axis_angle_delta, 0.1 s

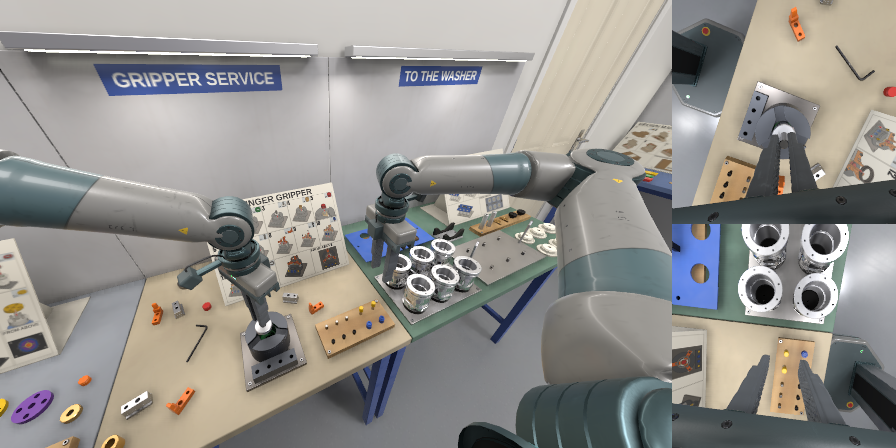R 463 -316 161, 0 0 -100, -100 2 0, 43. L 482 -6 125, 0 0 -100, 87 50 0, 13. Base. Camera 136 -40 589, 75 -34 -57, -41 -91 0

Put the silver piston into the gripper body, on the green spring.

right position: 0.0 0.1 0.0
left position: -0.1 -0.4 -0.5; rotation: -0.99 0.07 0.10 0.4; gripper: 0.7
base: 0.0 0.0 0.0
